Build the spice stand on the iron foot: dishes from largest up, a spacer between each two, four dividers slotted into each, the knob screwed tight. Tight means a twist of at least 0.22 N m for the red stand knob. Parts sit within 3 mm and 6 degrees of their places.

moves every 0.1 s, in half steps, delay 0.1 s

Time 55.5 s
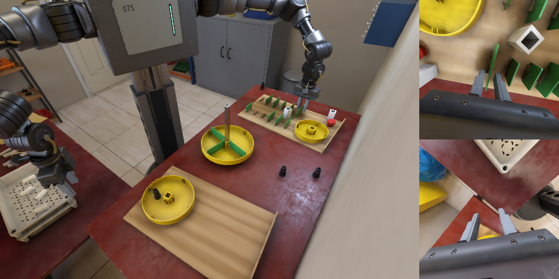C543 R389637345500600500471500596042e336539352 L614664479500600500426500567022e589553518

hold
hold
hold
hold
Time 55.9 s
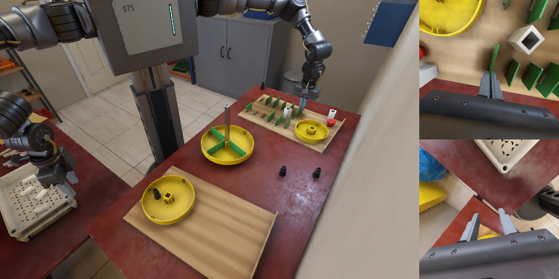C543 R389637345500600500471500596042e336539352 L614664479500600500426500567002e589553518

hold
L500488500
L500474500
L495456494500498500500
L487446482500496500500
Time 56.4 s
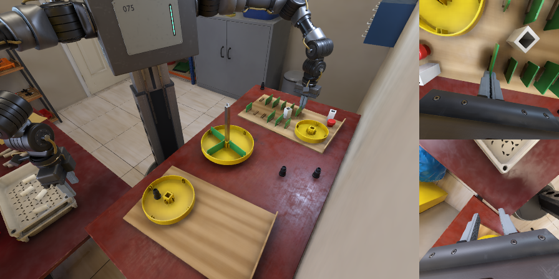C543 R389637345500600500471500596042e336539352 L614660479500600500426500567002e589551519

L469444463500494500500
L448450446500494500500
L434458439
L424466444501500502500
